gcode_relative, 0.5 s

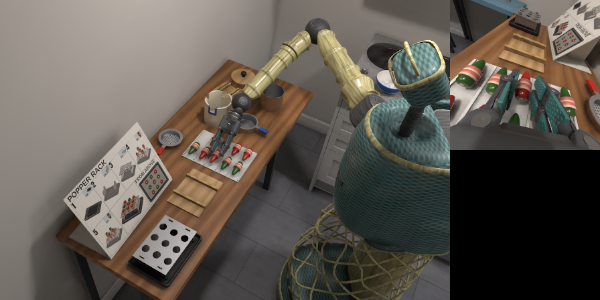R 642 -273 58, 41 75 -52, 88 -47 3, 31. Base. Camera 716 1006 1464, -5 -67 -74, -100 1 6

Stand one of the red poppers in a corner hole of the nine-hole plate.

G91 G1 X17.7 Y35.4 Z63.5 A-16.1 B-2.5 C11.7 S29.1
